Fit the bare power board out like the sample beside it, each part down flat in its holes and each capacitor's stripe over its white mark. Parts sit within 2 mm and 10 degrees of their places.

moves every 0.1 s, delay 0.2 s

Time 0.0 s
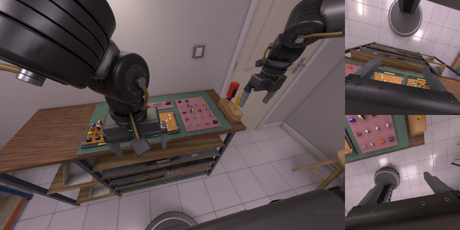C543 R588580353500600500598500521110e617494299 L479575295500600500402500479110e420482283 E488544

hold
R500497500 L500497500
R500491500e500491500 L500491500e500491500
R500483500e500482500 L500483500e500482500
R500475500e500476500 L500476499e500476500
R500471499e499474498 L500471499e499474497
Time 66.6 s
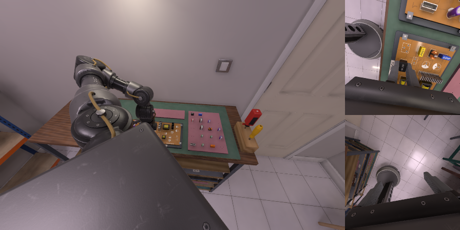C546 R647578202500600500559500419110e610492153 L461657354500600500510500599019e411557365 E554547

L490512502
L497508501
hold
hold
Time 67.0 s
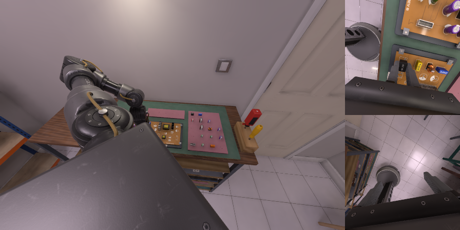C546 R647578202500600500559500419110e609492153 L457660354500600500510500599019e407556362 E554547

hold
L500501500
L500503500
L500506500
L500507500
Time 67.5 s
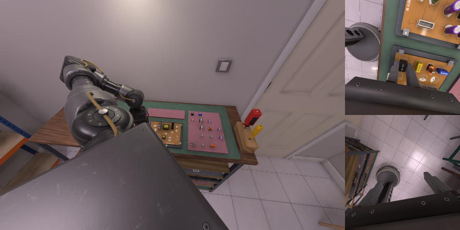C546 R647578202500600500559500419110e609492153 L457661354500600500510500599019e407556362 E554547

L500506500
hold
hold
L500501499500500500510
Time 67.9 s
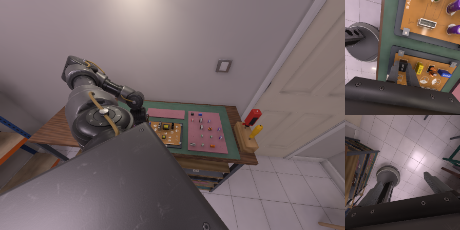C546 R647578202500600500559500419110e609492153 L457663354500600500510500599019e408556363 E554547

L500501499500500500506
hold
L500500500
hold
hold
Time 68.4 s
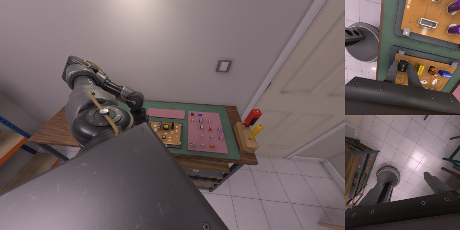C546 R647578202500600500559500419110e609492153 L457663354500600500510500599025e408556363 E554547

hold
L501490500
L505479501e493500494
L517472504
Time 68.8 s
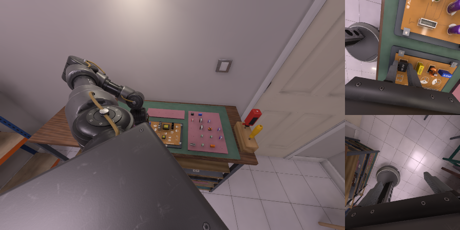C546 R647578202500600500559500419110e609492153 L457662354500600500510500599025e408556363 E554547

L532472508
L548480511
L561489514500500501509
L568496516
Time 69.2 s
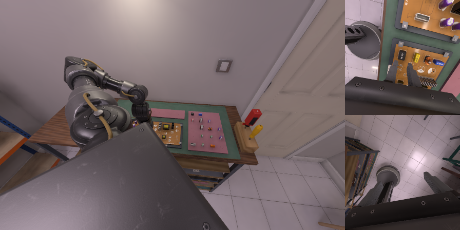C546 R647578202500600500559500419110e610492153 L466652356501600500510499599025e415557368 E554547

L570499517e574499530
L570500516e571496523
L569499515
L568499515
